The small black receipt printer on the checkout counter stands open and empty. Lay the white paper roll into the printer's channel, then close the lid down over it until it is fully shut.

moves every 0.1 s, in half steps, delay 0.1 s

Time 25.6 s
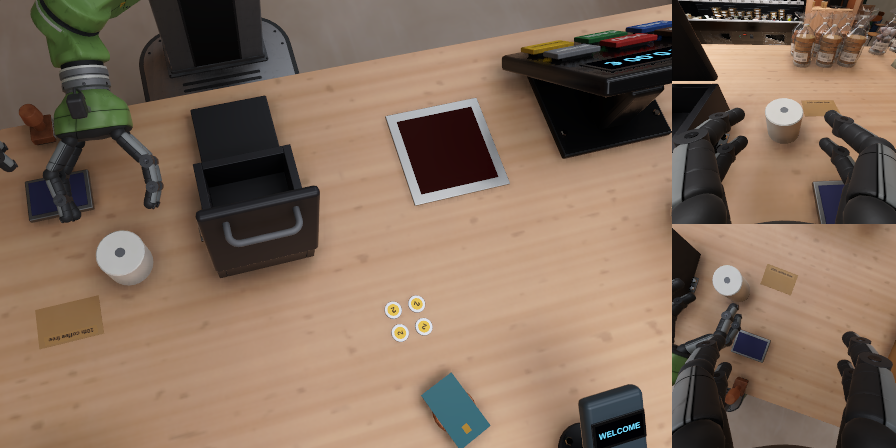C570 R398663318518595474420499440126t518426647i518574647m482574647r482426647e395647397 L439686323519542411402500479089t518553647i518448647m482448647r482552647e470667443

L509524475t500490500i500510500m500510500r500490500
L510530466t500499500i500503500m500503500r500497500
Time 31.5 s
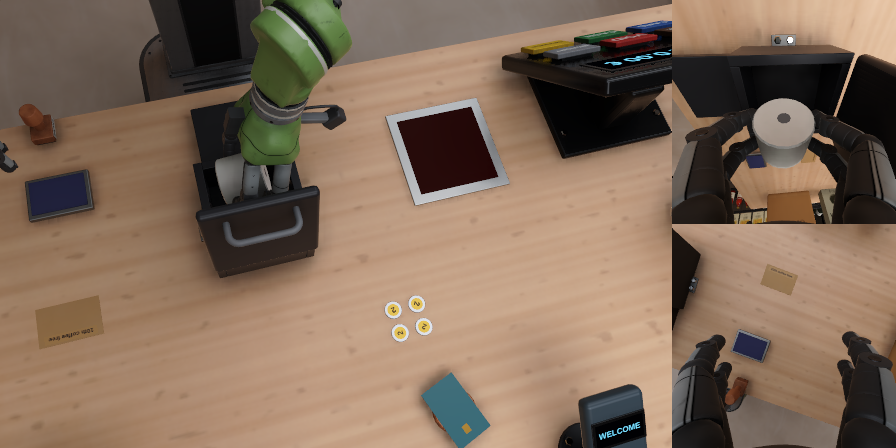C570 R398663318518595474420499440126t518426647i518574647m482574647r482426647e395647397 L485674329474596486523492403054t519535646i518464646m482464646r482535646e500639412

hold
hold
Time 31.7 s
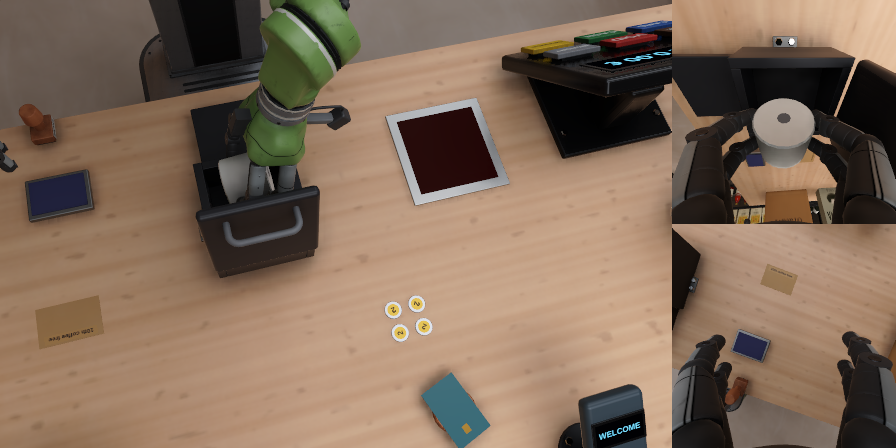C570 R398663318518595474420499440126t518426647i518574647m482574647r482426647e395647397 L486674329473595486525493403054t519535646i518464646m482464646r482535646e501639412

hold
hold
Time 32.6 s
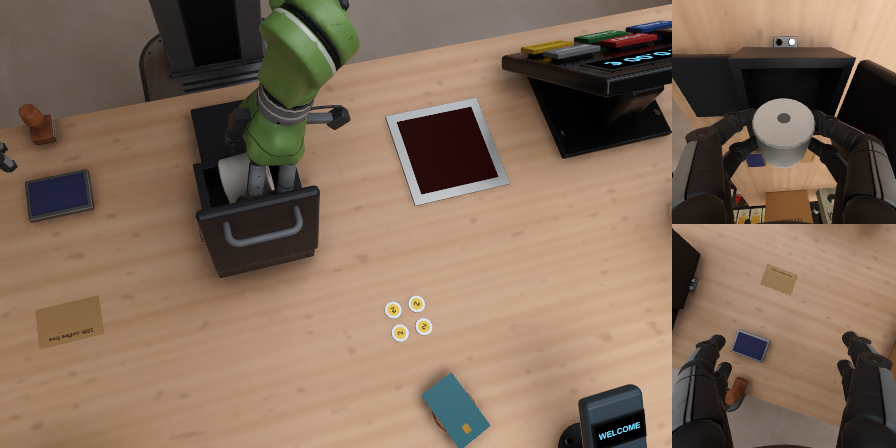C570 R398663318518595474420499440126t518426647i518574647m482574647r482426647e395647397 L486674329474595486525493403054t519535646i518464646m482464646r482535646e501640412

L503520497
L504538490500498500500
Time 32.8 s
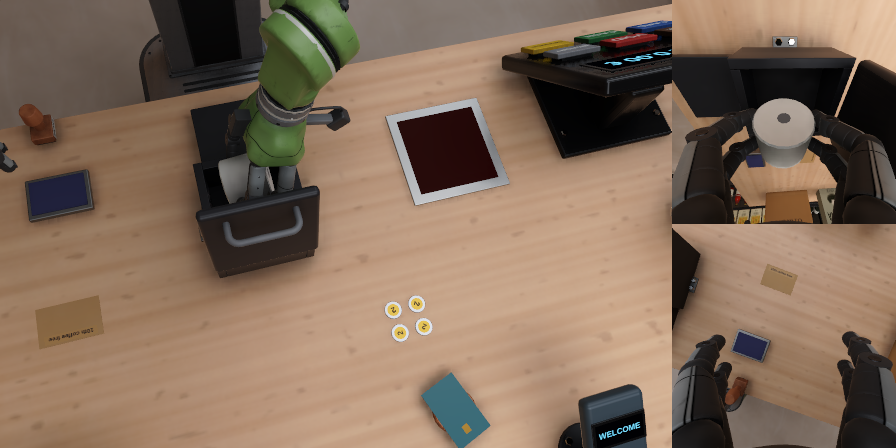C570 R398663318518595474420499440126t518426647i518574647m482574647r482426647e395647397 L486675329474595486524493403054t519535646i518464646m482464646r482535646e501640412

L505552487
L504556490
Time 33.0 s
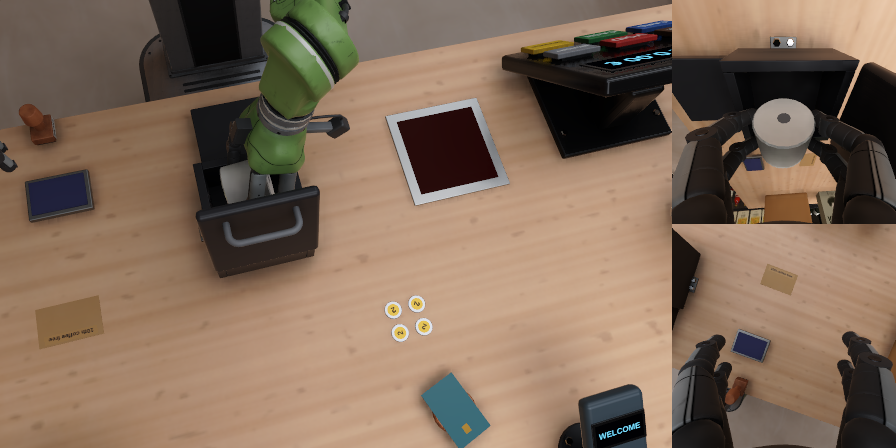C570 R398663318518595474420499440126t518426647i518574647m482574647r482426647e395647397 L486679328474596486525493403054t519535646i518464646m482464646r482535646e501640411

L503552492
L503540497
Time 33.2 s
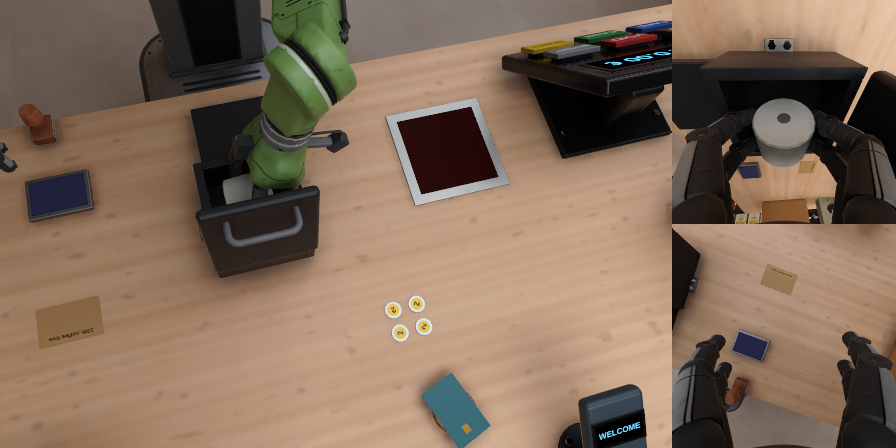C570 R398663318518595474420499440126t518426647i518574647m482574647r482426647e395647397 L487685326474596487525494403054t519535646i518464646m482464646r482535646e501640411

L503530501
L503520503
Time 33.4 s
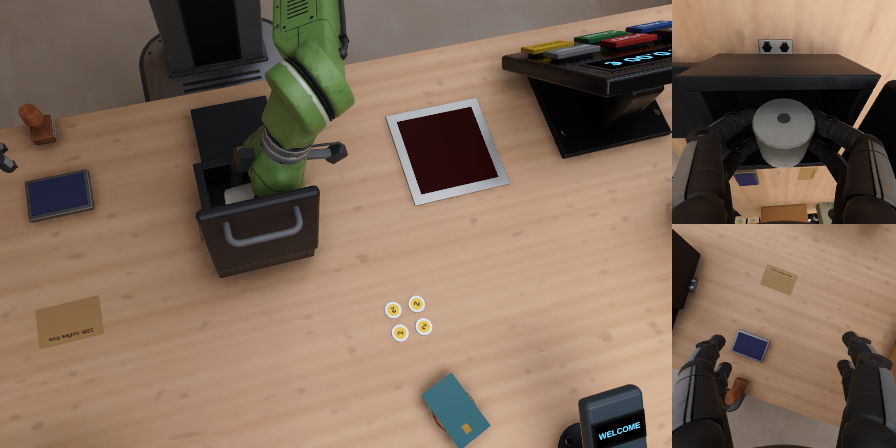C570 R398663318518595474420499440126t518426647i518574647m482574647r482426647e395647397 L487690325474596487525493403054t519535646i518464646m482464646r482535646e501640411

L502512504
L502502504
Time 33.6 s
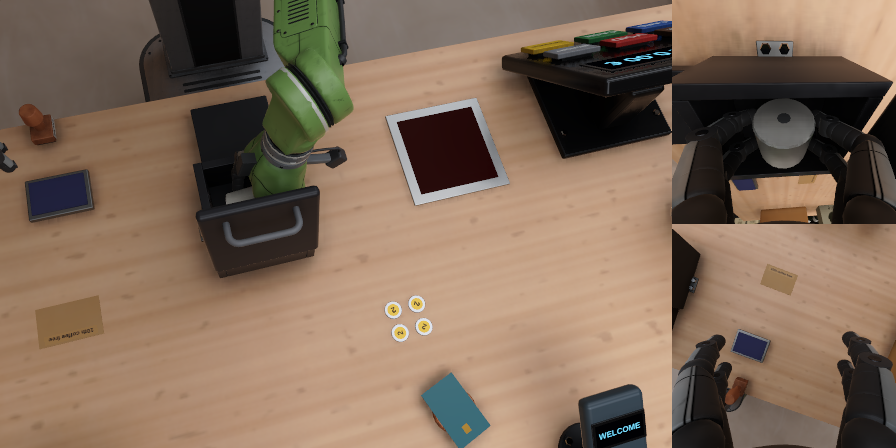C570 R398663318518595474420499440126t518426647i518574647m482574647r482426647e395647397 L487693325474596486525493403054t519535646i518464646m482464646r482535646e501640411

hold
hold
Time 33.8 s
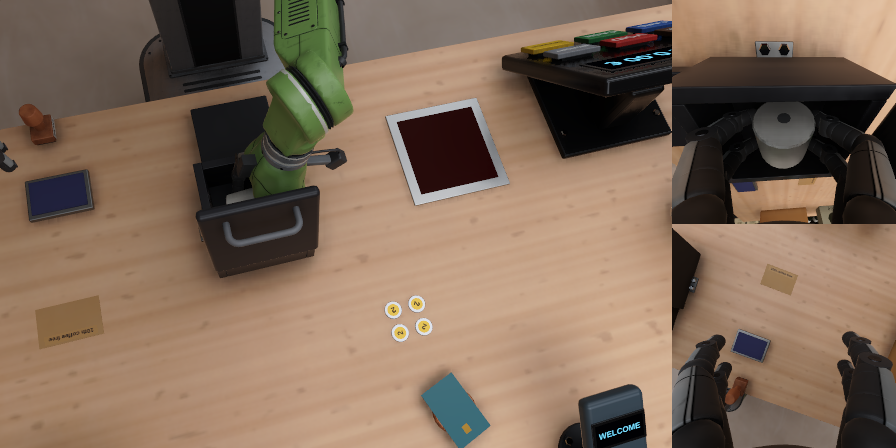C570 R398663318518595474420499440126t518426647i518574647m482574647r482426647e395647397 L487693325474595486525493403054t519535646i518464646m482464646r482535646e501640411

Lt500491499i500513498m500514498r500487498
Lt500500499i500501500m500501500r500499500
Lt500501500i500499500m500499500r500501500
Lt500501500i500499500m500498500r500501500
L502500504t500501500i500498500m500498500r500501500
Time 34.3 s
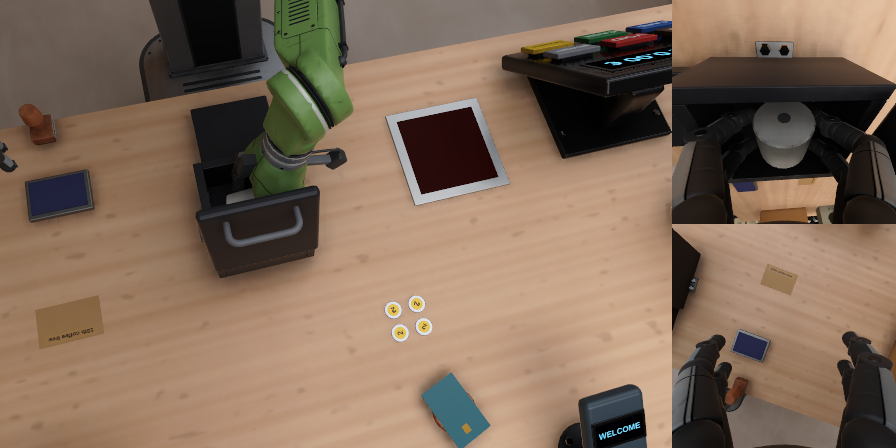C570 R398663318518595474420499440126t518426647i518574647m482574647r482426647e395647397 L487693325474595486525493403058t519537646i518462647m482462647r482537646e501640411

Lt500501500r500502500
L502494504t500501500
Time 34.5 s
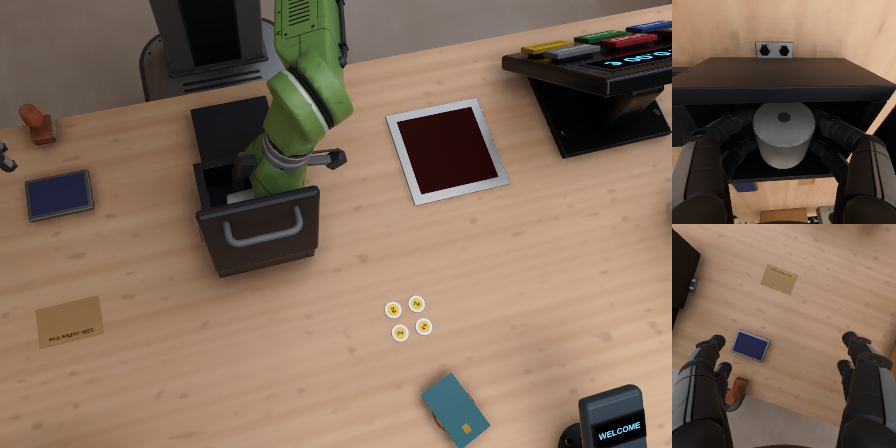C570 R398663318518595474420499440126t518426647i518574647m482574647r482426647e395647397 L487694325474595486525493403060t519538646i518461647m482461647r482538647e501640411

L502488504t500501500i500499500r500501500
L500478506
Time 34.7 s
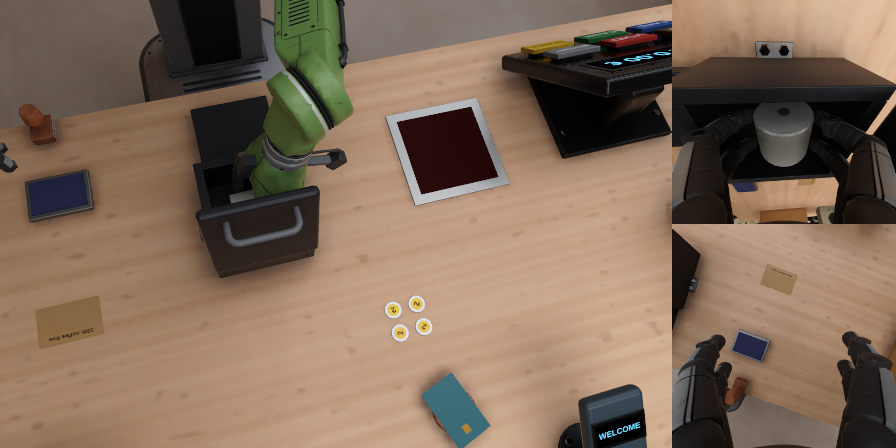C570 R398663318518595474420499440126t518426647i518574647m482574647r482426647e395647397 L487693325474595486525493403062t519539646i518460647m482461647r482539646e501640411

L499468509
L499454513i500501500
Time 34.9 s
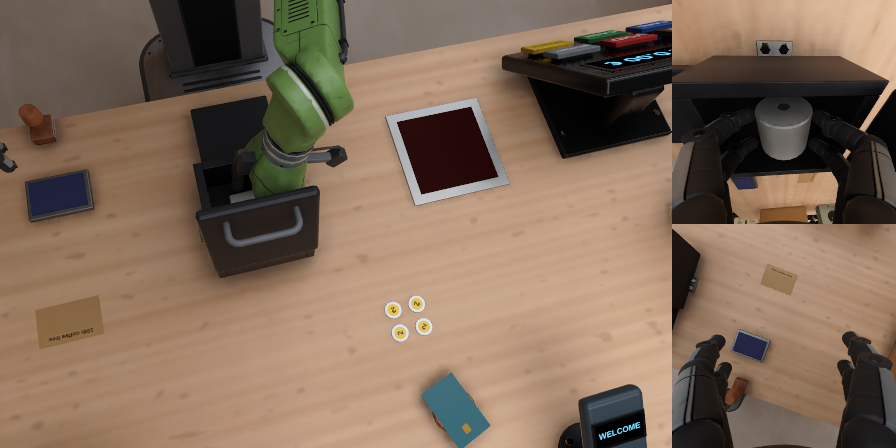C570 R398663318518595474420499440126t518426647i518574647m482574647r482426647e395647397 L487691325474595486525493404063t519539646i518460647m482461647r482539646e501640411

L497444519
L497436523496498495500
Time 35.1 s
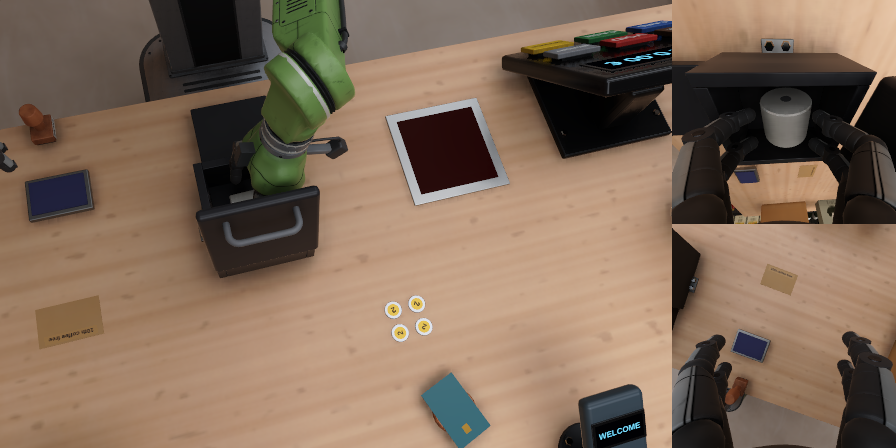C570 R398663318518595474420499440126t518426647i518574647m482574647r482426647e395647397 L487686326474595486525493404063t519539646i518460647m482461647r482539646e501640412

L494432522490498487500
L495430519485496480500
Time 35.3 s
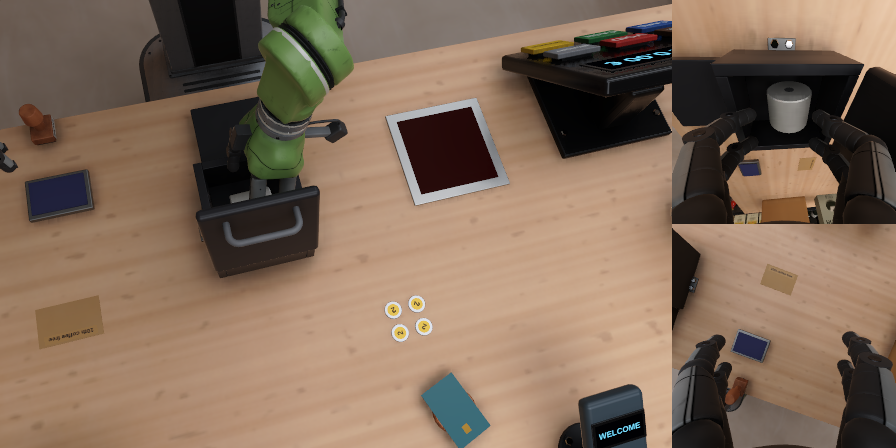C570 R398663318518595474420499440126t518426647i518574647m482574647r482426647e395647397 L486679328476596483526490404062t519539646i518461647m482461647r482539646e501642413

L495430513482494477500
L496432510478494474500
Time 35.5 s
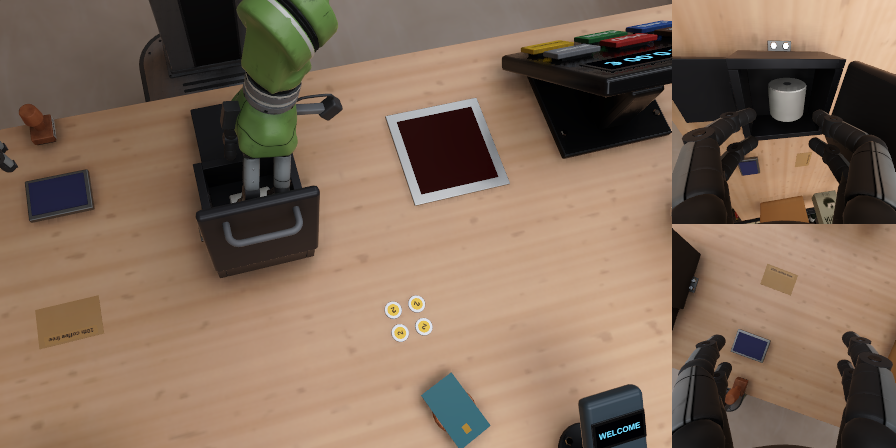C570 R398663318518595474420499440126t518426647i518574647m482574647r482426647e395647397 L486674329482596479526484405062t519539646i518461647m482461647r482539646e498643414

L497432508478494472500
L497436508478494474500
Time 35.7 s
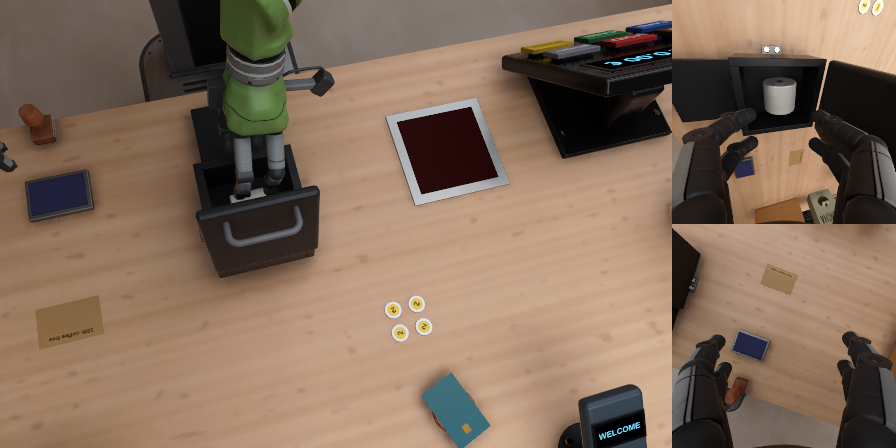C570 R398663318518595474420499440126t518426647i518574647m482574647r482426647e395647397 L485665330493595469526472408062t519539646i518461647m482461647r482539646e495645416

L497438508479494476500
L497448508483496479500
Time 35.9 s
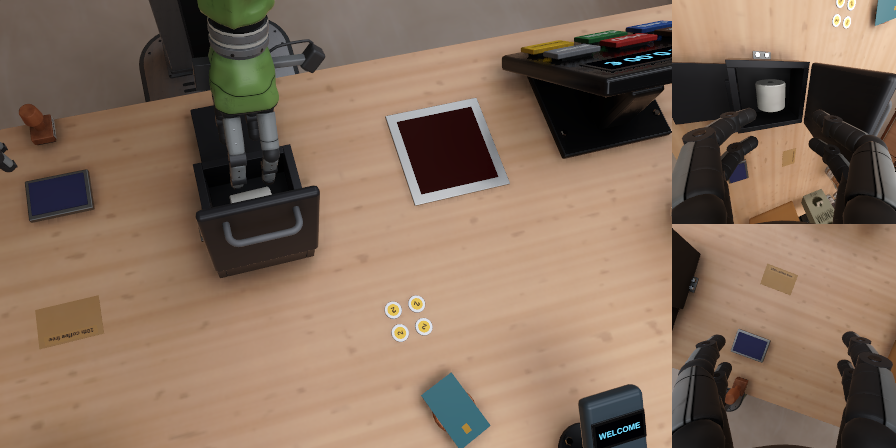C570 R398663318518595474420499440126t518426647i518574647m482574647r482426647e395647397 L485659330502592462526462411062t519539646i518461647m482461647r482539646e492645417

L499460507489496483500
L500478506494498490500
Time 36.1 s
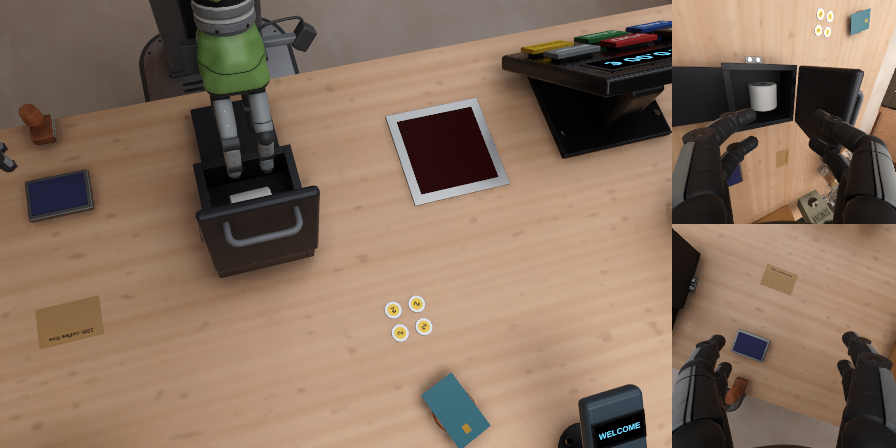C570 R398663318518595474420499440126t518426647i518574647m482574647r482426647e395647397 L485653331509589456524455414062t519539646i518461647m482461647r482539646e489645418

L502488504
hold
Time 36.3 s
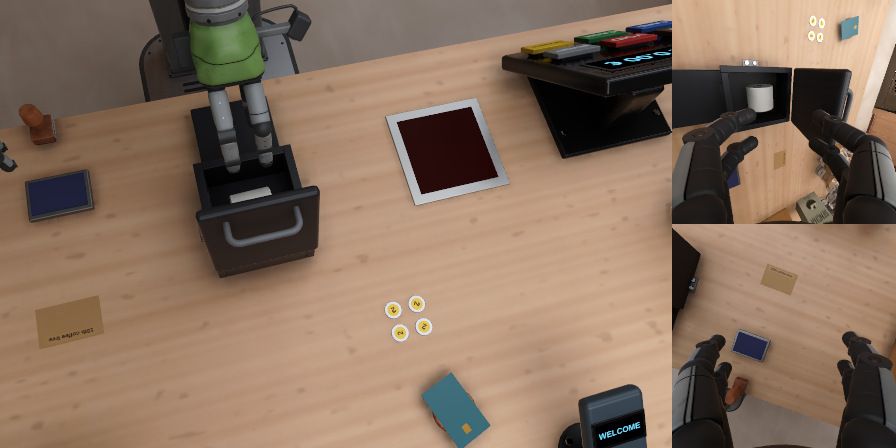C570 R398663318518595474420499440126t518426647i518574647m482574647r482426647e395647397 L485652331512588455523453415062t519539646i518461647m482461647r482539646e488645418

hold
hold
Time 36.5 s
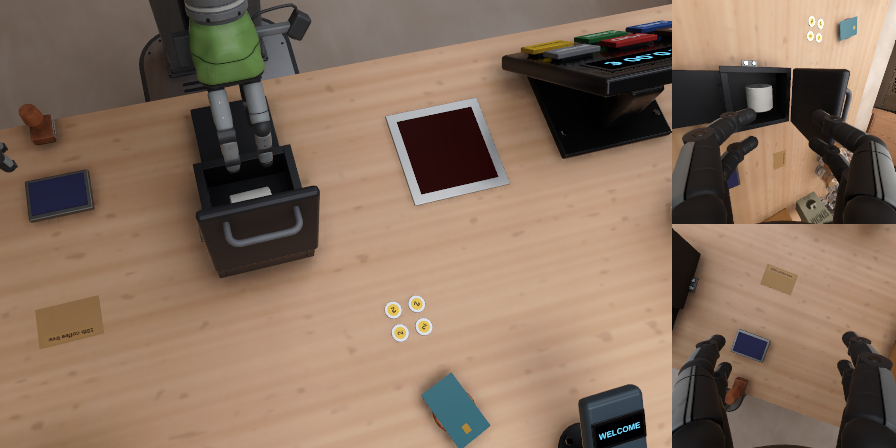C570 R398663318518595474420499440126t518426647i518574647m482574647r482426647e395647397 L485651331512588455523453415062t519539646i518461647m482461647r482539646e488645418

L504496490t500506500i500495500m500495500r500506500
L508494473t500511500i500489500m500489500r500511500
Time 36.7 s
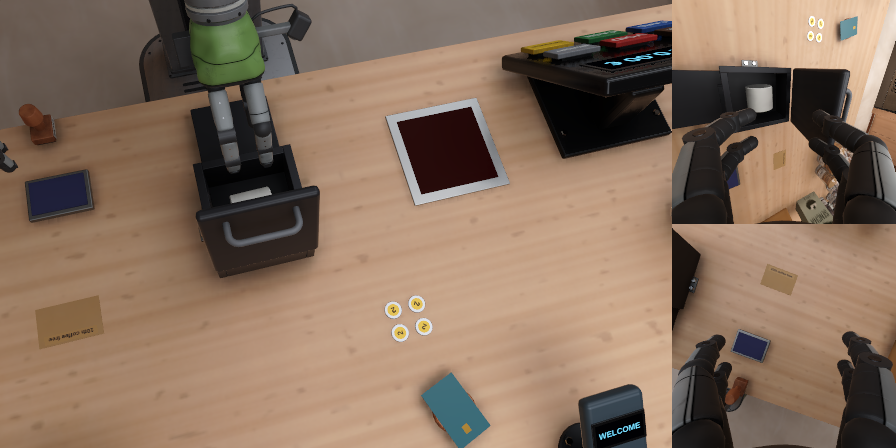C570 R398663318518595474420499440126t518426647i518574647m482574647r482426647e395647397 L485652330512588455523453415062t519539646i518461647m482461647r482539646e488645418

L516492450t500515500i500484500m500485500r500516500
L522492432t500511500i500488500m500488500
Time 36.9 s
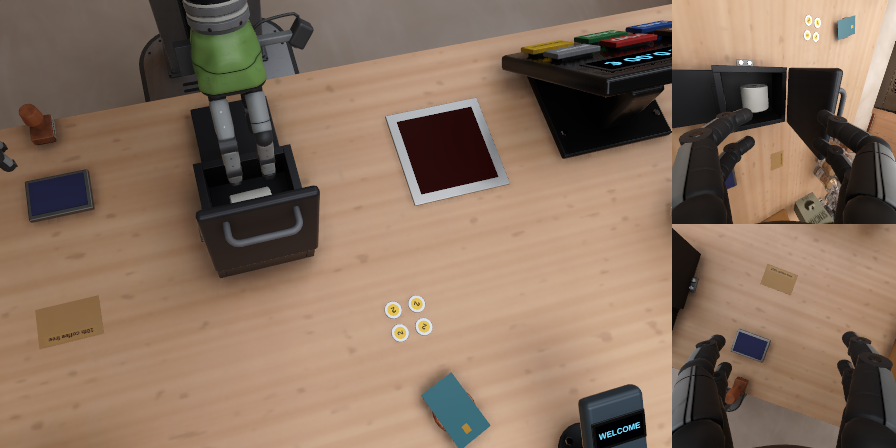C570 R398663318518595474420499440126t518426647i518574647m482574647r482426647e395647397 L486651327512588455523453415077t519547646i518454647m482454647r482546647e488643417

L525502425
L523514430
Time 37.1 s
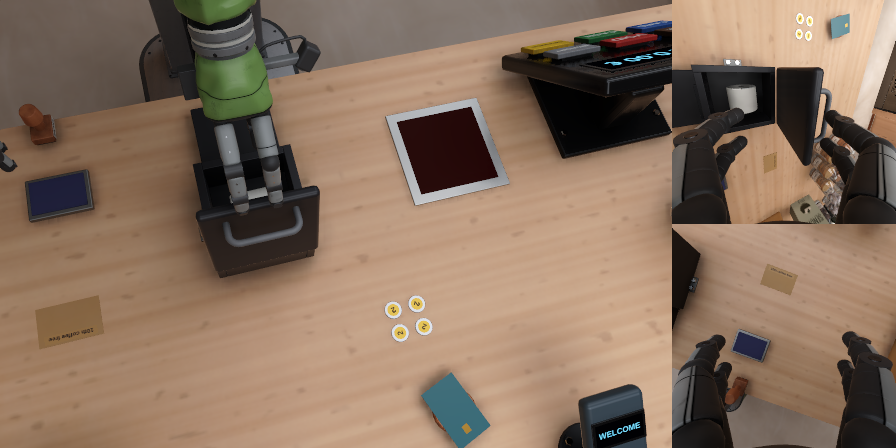C570 R398663318518595474420499440126t518426647i518574647m482574647r482426647e395647397 L488650319512589456523454414092t519554647i518446647m482446647r482554647e489637413

L517530447
L512540467
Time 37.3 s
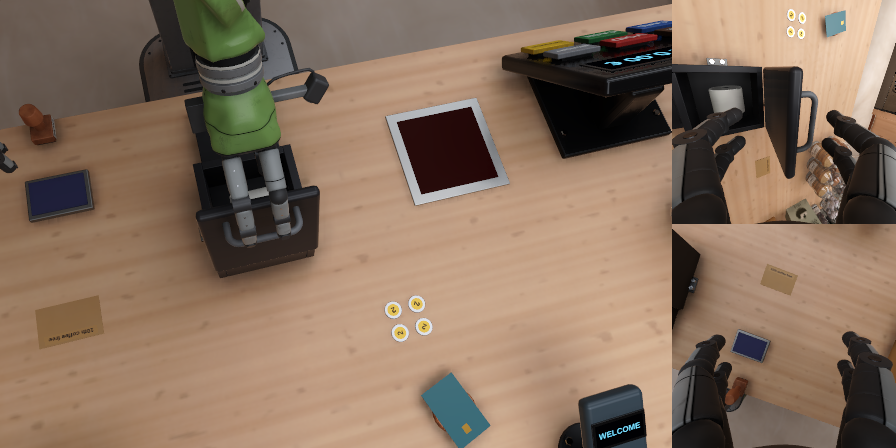C570 R398663318518595474420499440126t518426647i518574647m482574647r482426647e395647397 L490653311512589456523454414094t519555647i518445647m482445647r482555647e490632409

L507544491
L500536511
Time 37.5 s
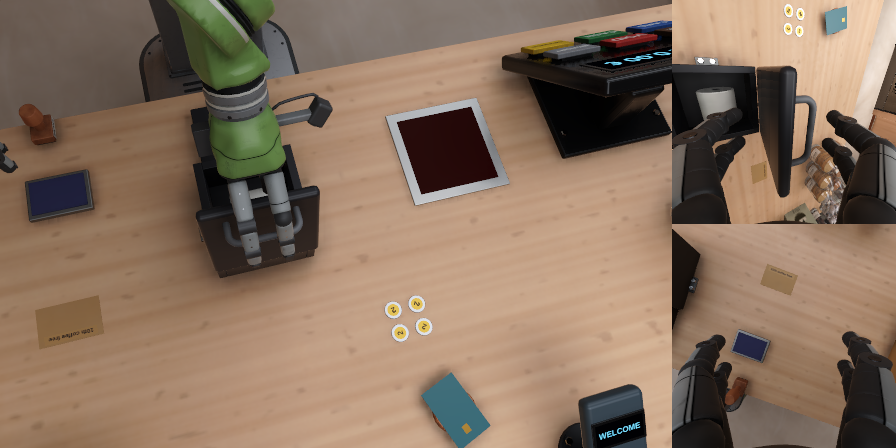C570 R398663318518595474420499440126t518426647i518574647m482574647r482426647e395647397 L491656308512589456523454414094t519555647i518445647m482445647r482555647e491630408

L493528535
L487516553
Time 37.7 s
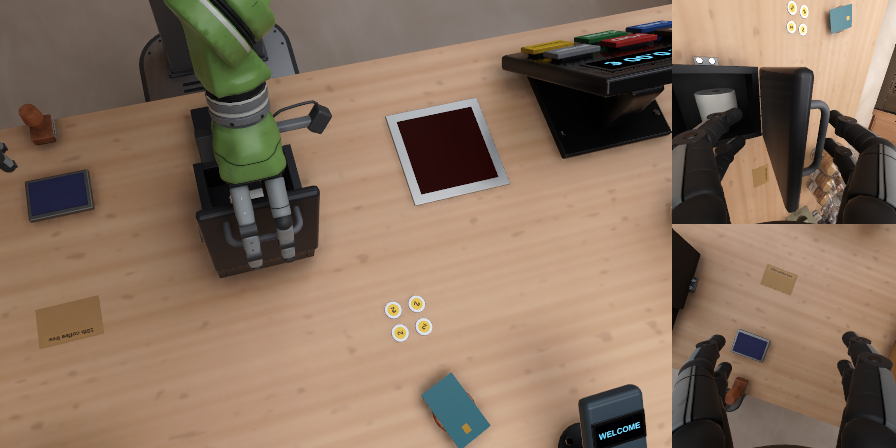C570 R398663318518595474420499440126t518426647i518574647m482574647r482426647e395647397 L491661309512589455523453415094t519555646i518445647m482445647r482555647e491633409

L485514567
L484520572
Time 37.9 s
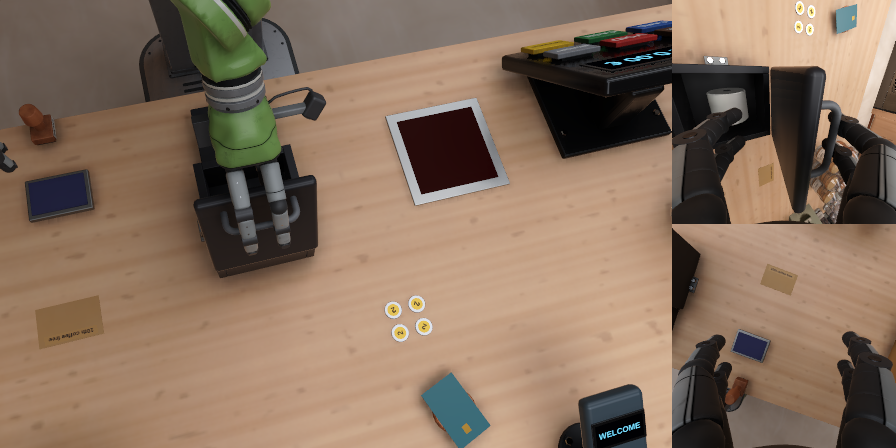C570 R398663318518595474420499440126t518426647i518574647m482574647r482426647e395647397 L489662315512588454523453415096t519557646i518445647m482445647r482555647e490639412

L484524572
L484530570
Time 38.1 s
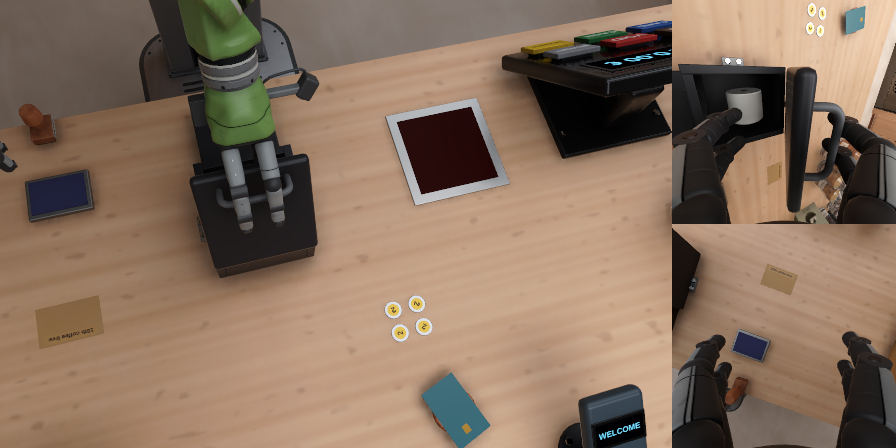C570 R398663318518595474420499440126t518426647i518574647m482574647r482426647e395647397 L488664320512588454523453415095t519556646i518445647m482445647r482555647e490646417

L485536567
L486542564t500498501
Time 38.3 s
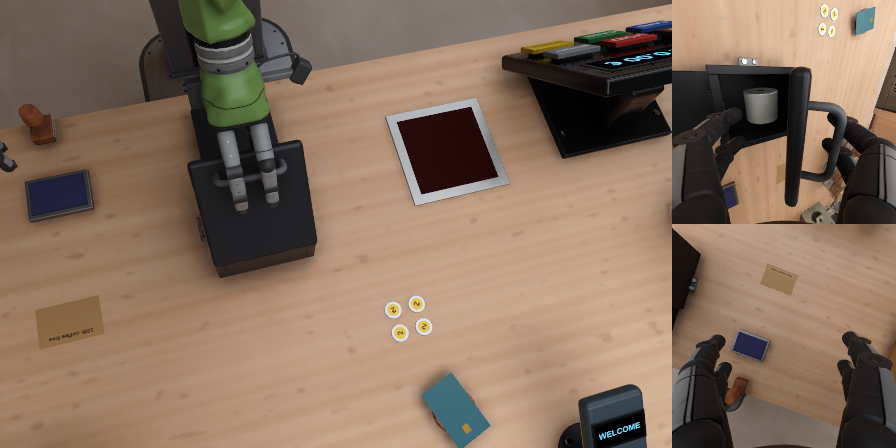C570 R398663318518595474420499440126t518426647i518574647m482574647r482426647e395647397 L485668329512588454523453415095t519556646i518445647m482445647r482555647e489652422

L486548560
L488552555
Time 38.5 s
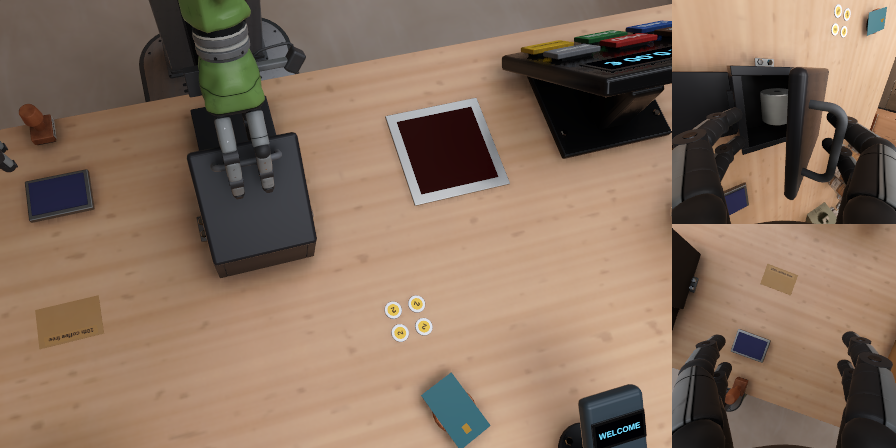C570 R398663318518595474420499440126t518426647i518574647m482574647r482426647e395647397 L484672335512588454523453415094t519555647i518445647m482445647r482555647e488657427

L489552546
L490548539t500501500
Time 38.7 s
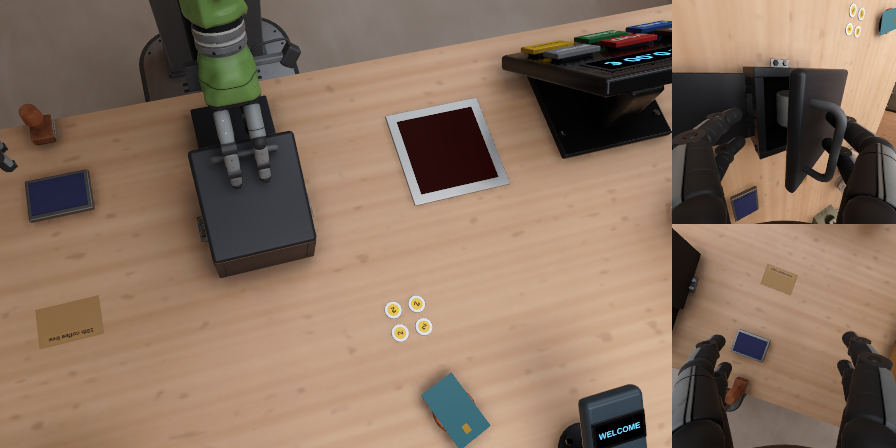C570 R398663318518595474420499440126t518426647i518574647m482574647r482426647e395647397 L482678341512588454523453415094t519555647i518445647m482445647r482555647e488662433

L494542528t500501499
L499536518
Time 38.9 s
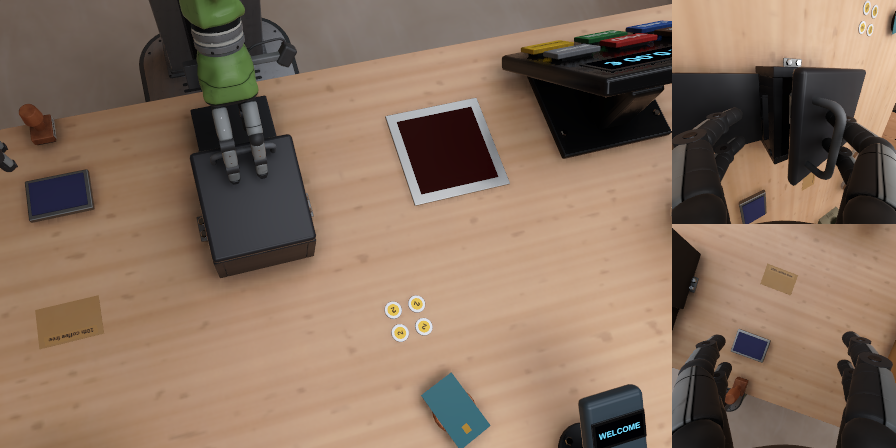C570 R398663318518595474420499440126t518426647i518574647m482574647r482426647e395647397 L481682343512588455523453415094t519555647i518445647m482445647r482555647e488666437

L499528509
L500524504
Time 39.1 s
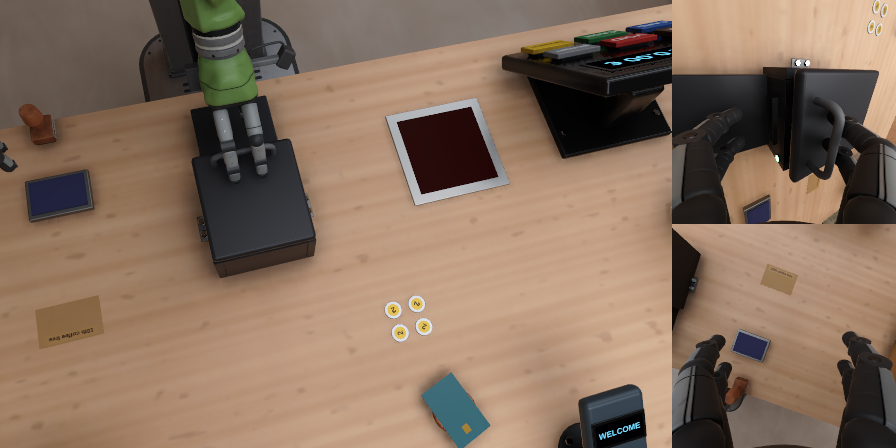C570 R398663318518595474420499440126t518426647i518574647m482574647r482426647e395647397 L481686345512588454523453415095t519556646i518445647m482445647r482556646e489668440

L502528504
L502534504t500497501r500497501
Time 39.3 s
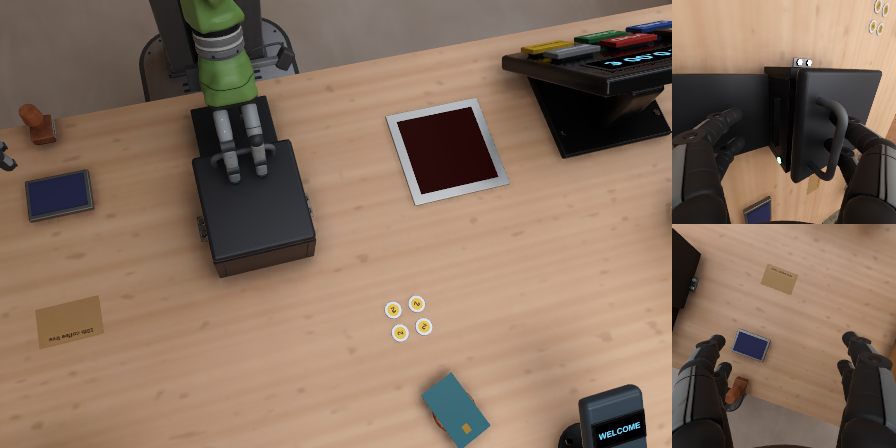C570 R398663318518595474420499440126t518426647i518574647m482574647r482426647e395647397 L481687345512588454523452415097t519558646i518445647m482445647r482558646e489669441

L501534502
L502532499t500494502r500493502
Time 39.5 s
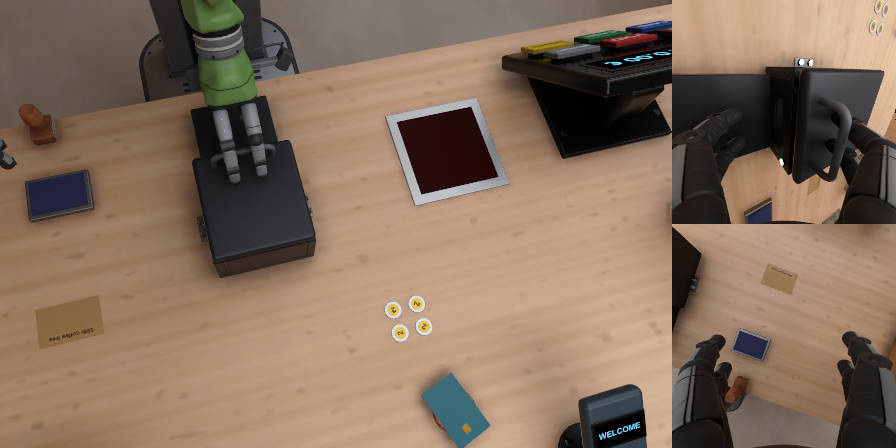C570 R398662319518595474420499440126t518426647i518574647m482574647r482426647e395647397 L481688346513587452523450416099t519560645i518445647m482445647r482560645e489669442

L504528498t500492502r500492502
Lt499491502r500491502
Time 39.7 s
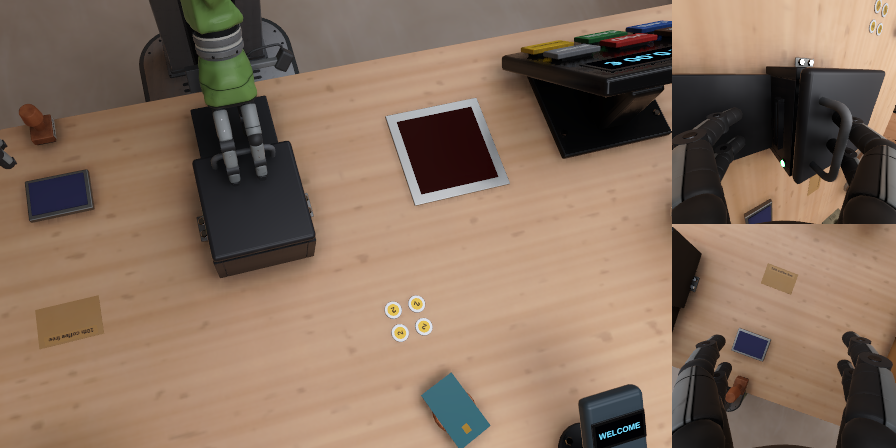C570 R398662319518595474420499440126t518426647i518574647m482574647r482426647e395647397 L481689346513586451523449417100t519561646i518445647m482445647r482561645e489670443

Li500504500m500504500
Lt500489501i500510500m500510500r500486502
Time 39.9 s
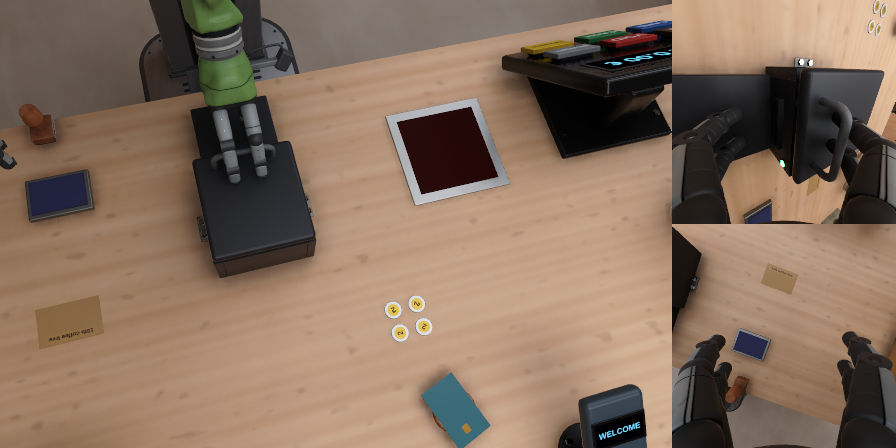C570 R398662319518595474420499440126t518426647i518574647m482574647r482426647e395647397 L481689346513586450523449417099t518560646i518445647m482445647r482560645e489670443

R504500498 Lr500487502
L503516501
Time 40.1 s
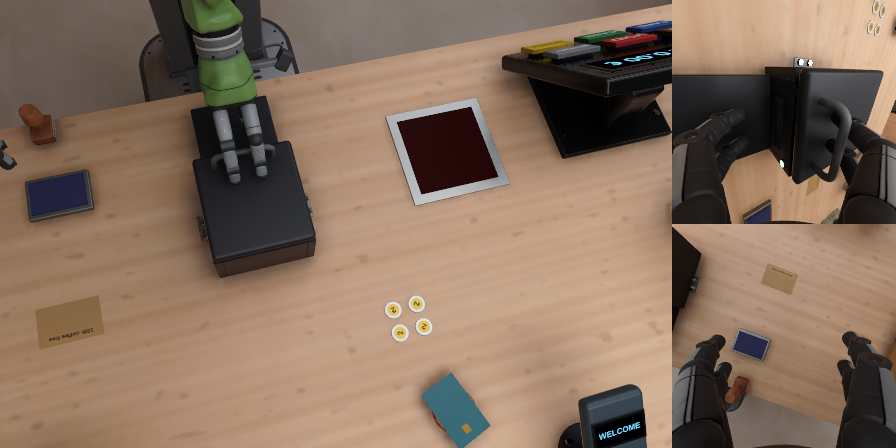C570 R398662319518595474420499440126t518426647i518574647m482574647r482426647e395647397 L481689345513586450523448417092t518559646i518451647m482451647r482559645e489670443

L503502501
L502474499t500493502i500498501m500498501r500491502
